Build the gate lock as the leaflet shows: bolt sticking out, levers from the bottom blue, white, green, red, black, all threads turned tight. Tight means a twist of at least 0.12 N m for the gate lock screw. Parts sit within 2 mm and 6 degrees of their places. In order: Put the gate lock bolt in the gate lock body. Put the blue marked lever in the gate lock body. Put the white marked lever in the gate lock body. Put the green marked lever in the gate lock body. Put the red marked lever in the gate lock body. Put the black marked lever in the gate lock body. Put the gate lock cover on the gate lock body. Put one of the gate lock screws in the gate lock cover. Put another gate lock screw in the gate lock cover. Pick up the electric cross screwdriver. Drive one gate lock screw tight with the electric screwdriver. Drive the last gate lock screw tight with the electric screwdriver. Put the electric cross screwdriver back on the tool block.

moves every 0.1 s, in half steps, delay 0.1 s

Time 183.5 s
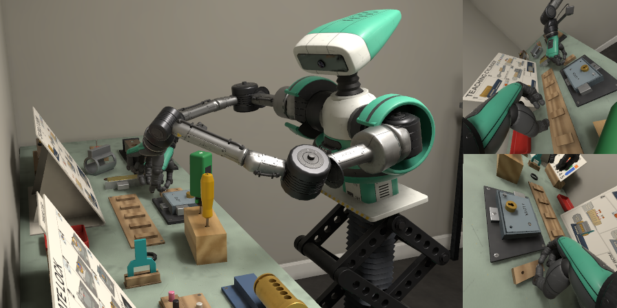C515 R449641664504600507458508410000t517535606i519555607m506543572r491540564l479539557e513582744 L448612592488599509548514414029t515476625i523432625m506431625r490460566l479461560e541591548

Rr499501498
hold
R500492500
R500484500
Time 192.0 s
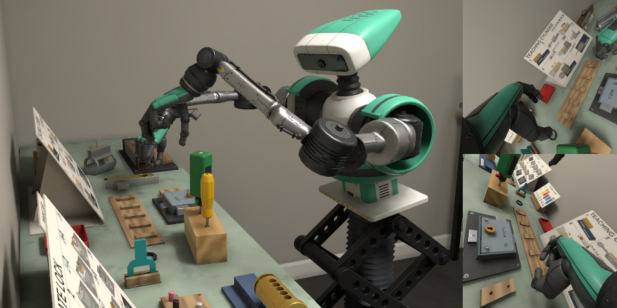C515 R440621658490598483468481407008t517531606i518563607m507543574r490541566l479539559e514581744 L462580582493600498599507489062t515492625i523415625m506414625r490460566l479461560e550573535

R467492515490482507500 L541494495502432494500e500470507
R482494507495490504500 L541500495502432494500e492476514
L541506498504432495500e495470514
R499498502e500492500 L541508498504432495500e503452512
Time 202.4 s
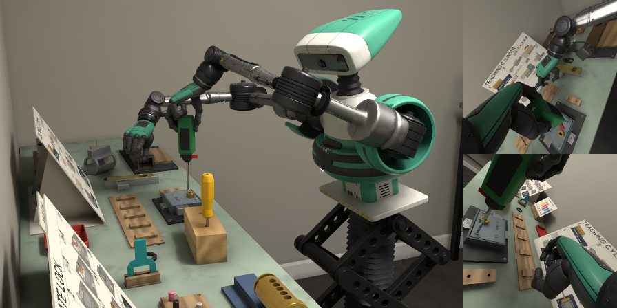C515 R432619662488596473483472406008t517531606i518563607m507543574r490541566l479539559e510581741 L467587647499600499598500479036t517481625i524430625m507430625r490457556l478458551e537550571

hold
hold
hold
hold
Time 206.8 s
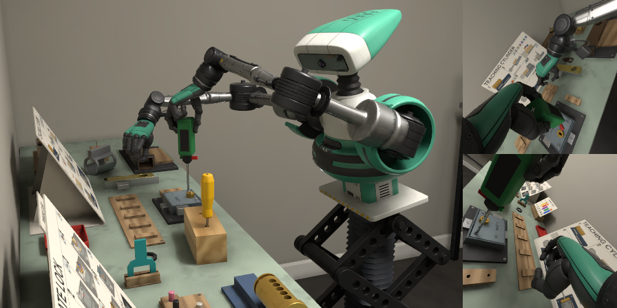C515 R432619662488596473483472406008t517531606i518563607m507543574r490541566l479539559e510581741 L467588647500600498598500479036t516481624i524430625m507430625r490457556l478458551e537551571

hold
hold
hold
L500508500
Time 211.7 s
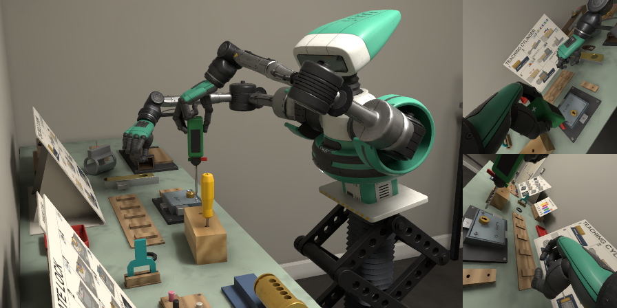C515 R432619662488596473483472406008t517531606i518563607m507543574r490541566l479539559e510581741 L475583626499600497600501498035t519480625i524429626m506431625r490457556l478458551e546546555

L506508499
L504506498
L501506498
L500504500
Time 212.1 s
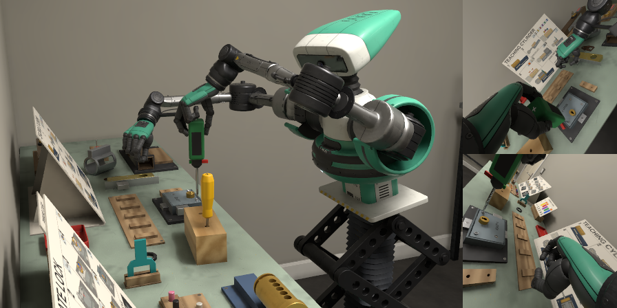C515 R432619662488596473483472406008t517531606i518563607m507543574r490541566l479539559e510581741 L475585626499600499600501498035t519480625i524429626m506431625r490457556l478458551e546547553

L500504500
L502504501
L503504500
L501502498
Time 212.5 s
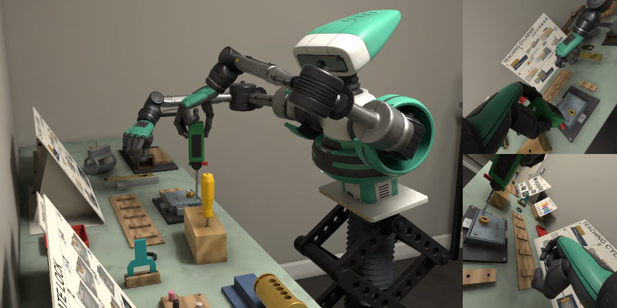C515 R432619662488596473483472406008t517531606i518563607m507543574r490541566l479539559e510581741 L475587626499600499600501498035t520480625i524429626m506431625r490457556l478458551e546548553

L501502498
L500502500500498500500
Lt503465487i497519494m500516494
L500502500500500500500
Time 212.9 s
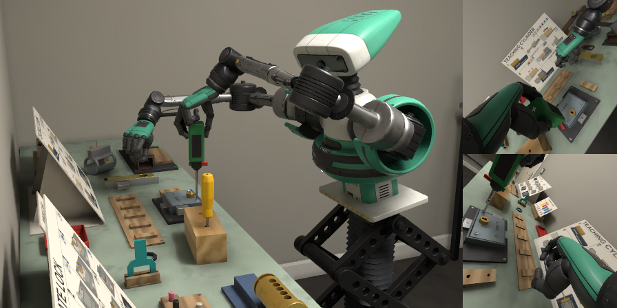C515 R432619662488596473483472406008t517531606i518563607m507543574r490541566l479539559e510581741 L475587626498600499600502499035t520480625i524429626m506431625r490457556l478458551e546548553

hold
hold
L502500501
hold
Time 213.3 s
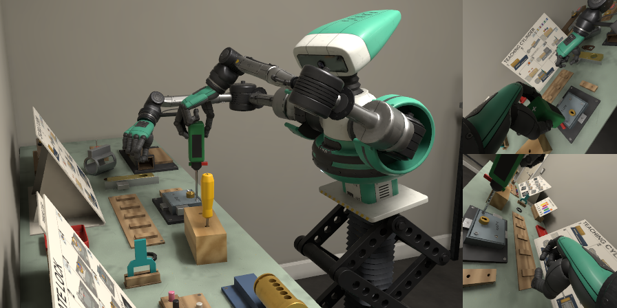C515 R432619662488596473483472406008t517531606i518563607m507543574r490541566l479539559e510581741 L475587626498600499600502498035t521480624i523429625m506431625r490457556l478458551e546548553

hold
L500504500t500465489i499519495m500515495
L501508498
L501510498
L500512500
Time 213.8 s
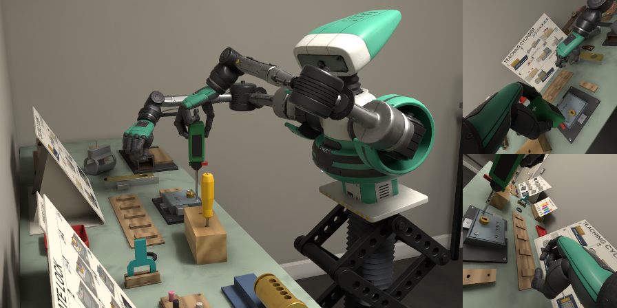C515 R432619662488596473483472406008t517531606i518563607m507543574r490541566l479539559e510581741 L475587626498600499600502498035t522480624i523429625m506431625r490457556l478458551e546548553

L500514500
hold
hold
hold
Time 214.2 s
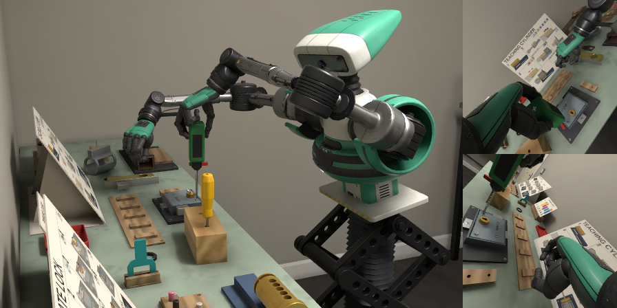C515 R432619662488596473483472406008t517531606i518563607m507543574r490541566l479539559e510581741 L475587626497600500600503499035t522480624i523429625m506432625r490457556l478458551e546548553

hold
Lt499465489
hold
hold
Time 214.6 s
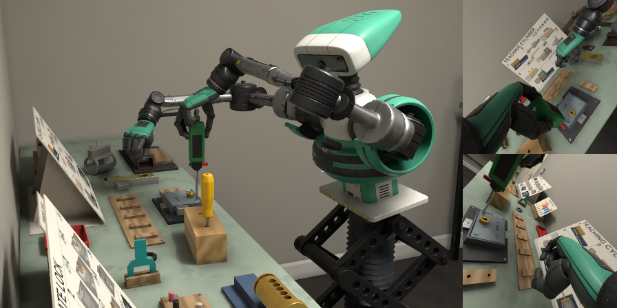C515 R432619662488596473483472406008t517531606i518563607m507543574r490541566l479539559e510581741 L475588626498600499600502499035t522481624i523429625m506431625r490457556l478458551e546548552

hold
hold
hold
hold
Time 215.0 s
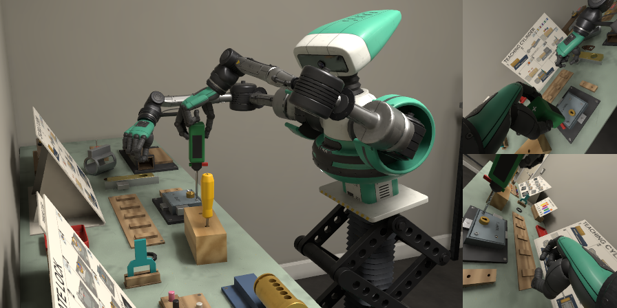C515 R432619662488596473483472406008t517531606i518563607m507543574r490541566l479539559e510581741 L475588626498600500600502499035t522481624i523429625m506431625r490457556l478458551e546548552

hold
hold
Lt498465488i499518495
hold
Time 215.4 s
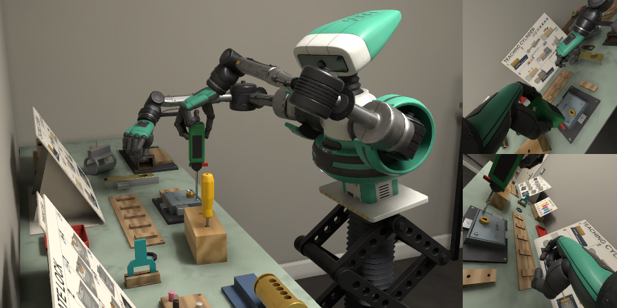C515 R432619662488596473483472406008t517531606i518563607m507543574r490541566l479539559e510581741 L475588626498600499600502499035t522481624i523429625m506432625r490457556l478458551e546548552

L500508500
hold
hold
hold
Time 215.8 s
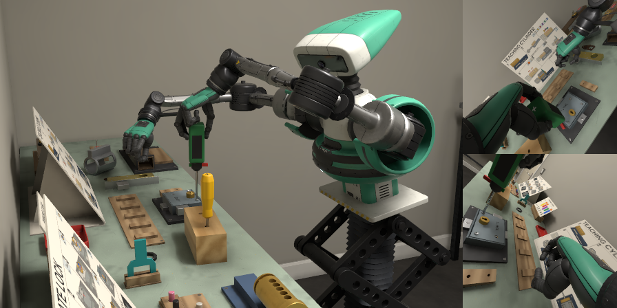C515 R432619662488596473483472406008t517531606i518563607m507543574r490541566l479539559e510581741 L475588626498600499600502499035t520481624i524429625m506431625r490457556l478458551e546548552

hold
hold
hold
hold
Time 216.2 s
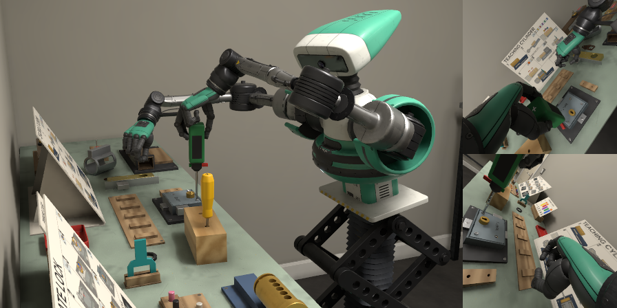C515 R432619662488596473483472406008t517531606i518563607m507543574r490541566l479539559e510581741 L475588626498600499600502499035t520481624i524429625m506431625r490457556l478458551e546548552

hold
hold
hold
hold
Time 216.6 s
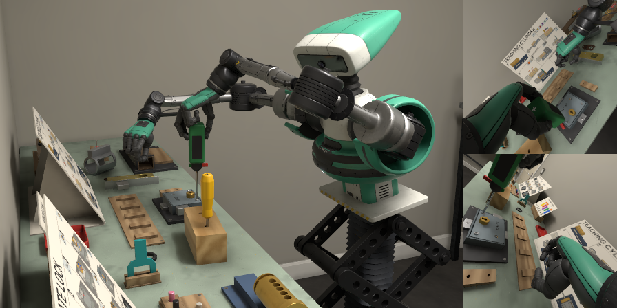C515 R432619662488596473483472406008t517531606i518563607m507543574r490541566l479539559e510581741 L475588626498600499600502499035t520481624i524429625m506431625r490457556l478458551e546548552

hold
hold
hold
hold
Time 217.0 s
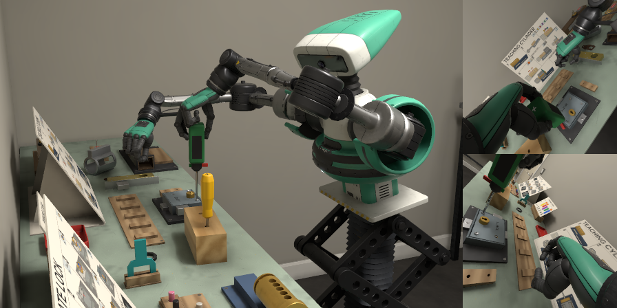C515 R432619662488596473483472406008t517531606i518563607m507543574r490541566l479539559e510581741 L475588626498600499600502499035t520481624i524429625m506431625r490457556l478458551e546548552

hold
hold
hold
Lt501465488
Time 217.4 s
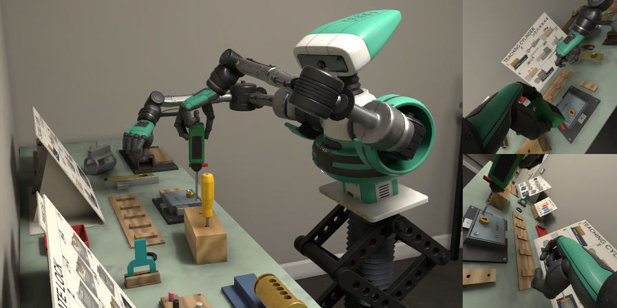C515 R432619662488596473483472406008t517531606i518563607m507543574r490541566l479539559e510581741 L475588626498600499600502499035t520481624i524429625m506431625r490457556l478458551e546548552

L500506500
hold
hold
hold
